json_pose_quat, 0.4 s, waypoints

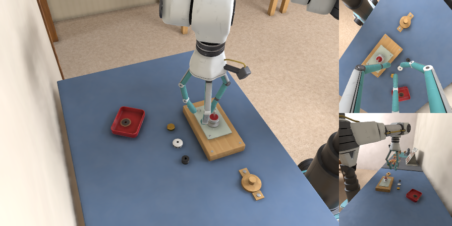R 519 -66 142, -1 0 -100, 96 27 -1, 34, tips 0 -23 199, 20 11 199, -20 12 200. Camera 748 445 759, -18 -64 -75, -96 26 0
{"arm": {"position": [0.519, -0.066, 0.142], "rotation": [0.001, -0.605, -0.796, 0.003], "gripper": 0.034, "thumb": [0.000, -0.023, 0.199], "index": [0.020, 0.011, 0.199], "middle": [-0.020, 0.012, 0.200]}}

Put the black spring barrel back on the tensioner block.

{"arm": {"position": [0.568, -0.028, 0.079], "rotation": [-0.001, -0.605, -0.796, 0.000], "gripper": 0.033}}
